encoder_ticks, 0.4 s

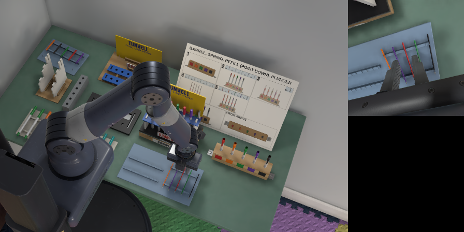R joints 63 50 106 0 24 115, 228 -332 64, 0 0 -100, 2 -100 0, 24. Torso joints 572. Base. Camera -488 -543 1689, 48 17 -86, 41 -91 4
2768,2614,3250,2053,2324,3356,24,572,0,0,2048

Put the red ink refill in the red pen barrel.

2747,2642,3231,2054,2317,3377,13,572,0,0,2048
